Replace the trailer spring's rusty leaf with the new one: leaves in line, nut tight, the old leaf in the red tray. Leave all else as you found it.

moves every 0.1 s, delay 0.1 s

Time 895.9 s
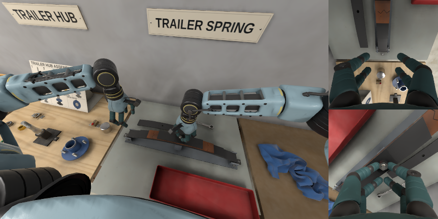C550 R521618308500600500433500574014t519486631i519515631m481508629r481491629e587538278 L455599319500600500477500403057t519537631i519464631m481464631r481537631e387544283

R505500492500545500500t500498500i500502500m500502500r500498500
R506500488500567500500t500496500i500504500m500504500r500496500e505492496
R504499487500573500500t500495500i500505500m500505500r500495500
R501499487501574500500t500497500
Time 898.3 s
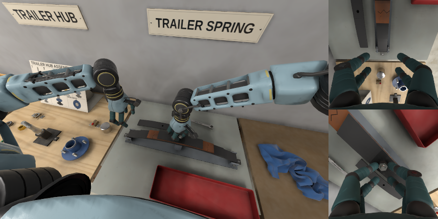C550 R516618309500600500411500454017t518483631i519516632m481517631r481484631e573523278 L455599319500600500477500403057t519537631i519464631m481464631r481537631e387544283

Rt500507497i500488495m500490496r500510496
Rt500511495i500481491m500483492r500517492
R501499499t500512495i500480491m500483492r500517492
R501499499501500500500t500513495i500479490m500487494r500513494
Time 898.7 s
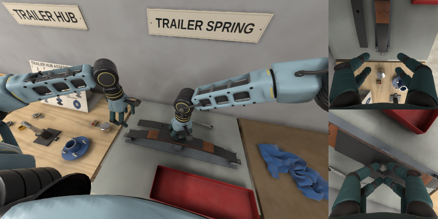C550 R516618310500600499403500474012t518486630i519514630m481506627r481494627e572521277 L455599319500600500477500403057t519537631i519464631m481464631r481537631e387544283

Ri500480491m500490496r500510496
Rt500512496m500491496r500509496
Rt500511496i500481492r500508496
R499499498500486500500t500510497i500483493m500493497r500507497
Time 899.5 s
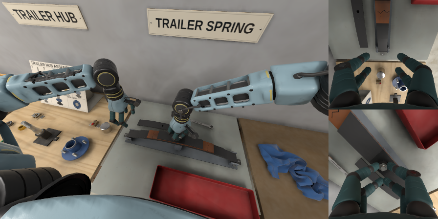C550 R515618309500600500426500433012t518486630i519514631m481506627r481494627e573523278 L455599319500600500477500403057t519537631i519464631m481464631r481537631e387544283

R496499488500426500500
R498499487500426500500i500488495m500497499r500503499
R501499487500426500500i500489496r500502499
R504499487500426500500t500507497m500498499e510507499
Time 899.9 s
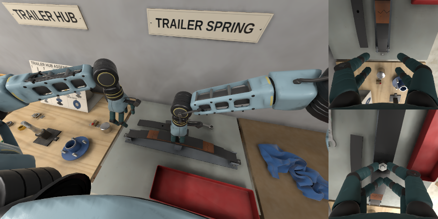C550 R513618305500600500506500400012t519485631i519514631m481507628r481494628e576527279 L455599319500600500477500403057t519537631i519464631m481464631r481537631e387544283

R506499488500426500500i500490496r500501499
R508499489500427500500t500506498m500499500
R510499491500427500500
R511499493500426500500t500508497i500489496m500497499r500503499
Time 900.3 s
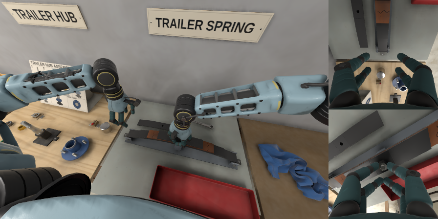C550 R515617302500600500582500442013t519485631i519514631m481507628r481493628e580529278 L455598319500600500477500403057t519537631i519464631m481464631r481537631e387544283

R512500496500426500500e513507497
R512500498500426500500
R512499501500426500500
R511499503500426500500
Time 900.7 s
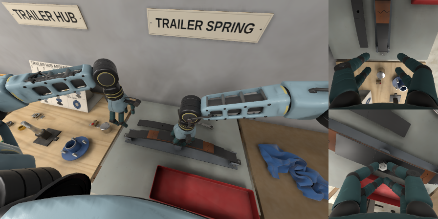C550 R519618301500600500596500528012t519485630i519514631m481507628r481493628e585532277 L455599319500600500477500403057t519537631i519464631m481464631r481537631e387544283

R510499505500426500500
R508500507500426500500e505507499
R506499508500426500500e503506500
R504499509500426500500t499506498m500498499r500502499e499506502
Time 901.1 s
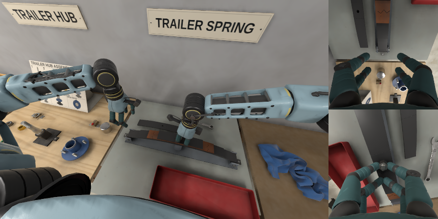C550 R522617303500600500537501593012t519486630i519515631m481507628r481493628e589535276 L455599319500600500477500403057t519537631i519464631m481464631r481537631e387544283

R501499510501426500500e497506503
R498500510501426500500
R496500509500426500500
R498499505500453500500t500503499i500494498m500499500r500501500
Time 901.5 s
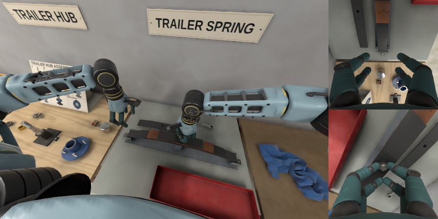C550 R522618308500600500450500587013t518486630i519515631m481507628r481493628e588537277 L455599319500600500477500403057t519537631i519464631m481464631r481537631e387544283

R502500498500501500500t501500500i500501500m500500501r500501500
R505500493500544500500t500498500i500502500m500502500r500498500
R506500489500567500500t500496500i500504500m500504500r500496500e503494497
R504499488500573500500t500496500m500504500r500496500e502491497
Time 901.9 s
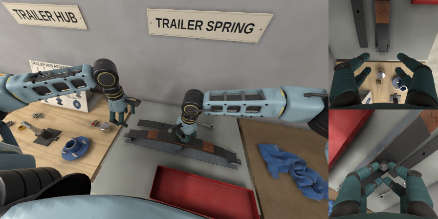C550 R522618307500600500454500589016t519485630i519517632m481508629r481492628e588539278 L455599319500600500477500403057t519537631i519464631m481464631r481537631e387544283

R501499487500574500500m500503500e499490498
R498499487500574500500t500499500r500498500
R496500488500574500500m500505501r500495501
R494499490500574500500t500499501i500501500m500507502r500493502
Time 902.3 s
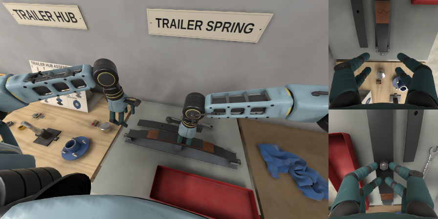C550 R522617303500600500540500592022t519482630i519520631m481512628r481489628e589535277 L455599319500600500477500403057t519537631i519464631m481464631r481537631e387544283

R493499491500574500500m500507502r500493502
R491500493500574500500r500495502e489492503
R489500496500574500500t500499500m500503501r500497501e486491504
R489500499500574500500r500498501e485491504
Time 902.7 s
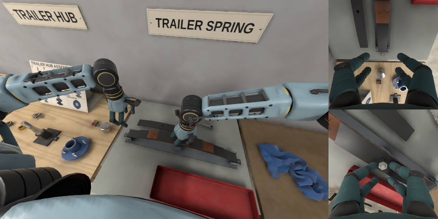C550 R519618301500600500597500525024t519480631i519520632m481518630r481482630e586533277 L455599319500600500477500403057t519537631i519464631m481464631r481537631e387544283

R489499501500574500500e485492504
R490499503500574500500
R491499505500574500500
R493500507500574500500m500501500
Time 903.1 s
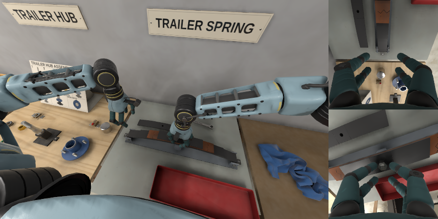C550 R515618302500600500580500440025t519480631i519520632m481519631r481480631e581530279 L455599319500600500477500403057t519537631i519464631m481464631r481537631e387544284

R495500509501574500500
R498499510501573500500e487492501
R501499511501573500500e489489499
R503499510500574500500e490490499
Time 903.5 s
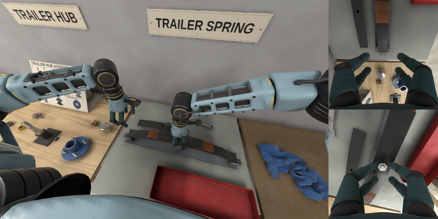C550 R513618305500600500514500401025t519480631i519520632m481520631r481480631e577528279 L455599319500600500477500403057t519537631i519464631m481464631r481537631e387544283

R506499510500574500500e492490498
R507499508500574500500t500505500i500494499m500495500r500505500e493489497
R509500507500574500500
R509500504500560500500t500505500i500494500r500505500
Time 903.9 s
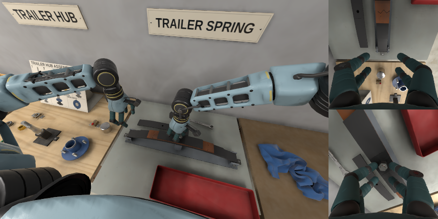C550 R515617309500600500423500436020t519482631i519518631m481518631r481482631e573524278 L455598319500600500477500403057t519537631i519464631m481464631r481537631e387544283

R506500501501536500500t500502499i500498499r500502499
R503499500t500506497i500490496m500491496r500509496
Rt500511495i500483492m500484493r500516493
R501499499500500500500i500481492m500484493r500516493
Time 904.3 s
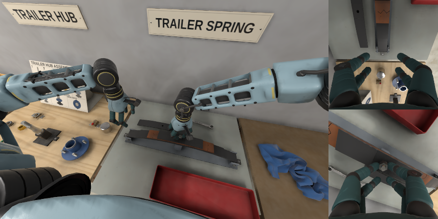C550 R516617310500600500404500474014t519485630i519515631m481514630r481487630e572521277 L455598319500600500477500403057t519537631i519464631m481464631r481537631e387544284

Rt500512496i500481492m500488495r500513495
R499499498500487500500t500511496m500491496r500509496
R495499496500463500500i500482492m500492496
R493499493500441500500t500509497i500484493m500493497r500507497
